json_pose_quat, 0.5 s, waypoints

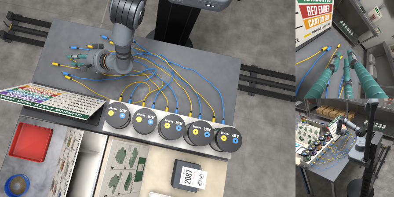R 460 -453 128, -8 -86 -50, -3 -50 87, 26. Base. Camera 769 -69 1058, -20 -1 -98, -19 98 3
{"arm": {"position": [0.460, -0.453, 0.128], "rotation": [0.499, 0.865, -0.034, -0.026], "gripper": 0.026}, "base": [0.000, 0.000, 0.000]}

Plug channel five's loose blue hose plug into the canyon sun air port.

{"arm": {"position": [0.513, -0.446, 0.063], "rotation": [0.498, 0.867, -0.027, -0.018]}}
